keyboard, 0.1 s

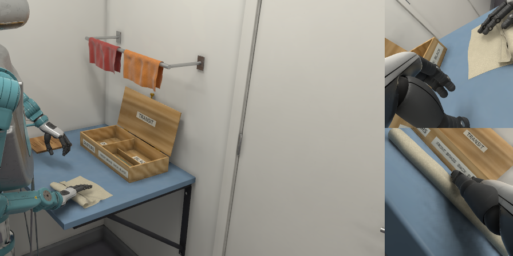R -387 911 1383, 19 91 38, 42 -42 81, 30, tips 55 104 75, 27 144 97, 5 154 102. L -516 788 1621, 14 99 -2, -98 14 16, 44, tips 15 -17 124, 21 -76 126, 4 -77 125. Base. Camera 1675, 3 36 93, 100 -9 0

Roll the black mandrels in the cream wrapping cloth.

-
